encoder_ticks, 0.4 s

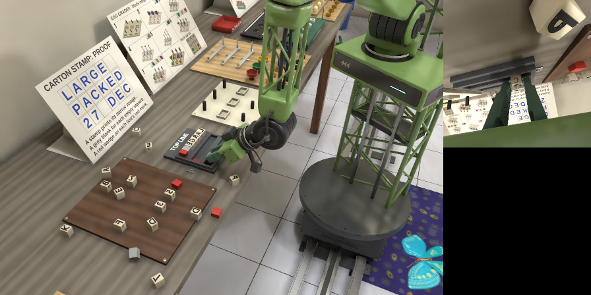R joints -10 52 126 -106 48 -2, 764 -44 850, 34 -66 -67, 89 46 0, 25. Torso joints 708. Base. Camera 1262 670 1611, -46 -61 -64, -80 60 0
1929,2645,3484,844,2589,2025,25,708,0,0,2048

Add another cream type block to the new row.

1930,2613,3480,892,2577,1987,25,708,0,0,2048
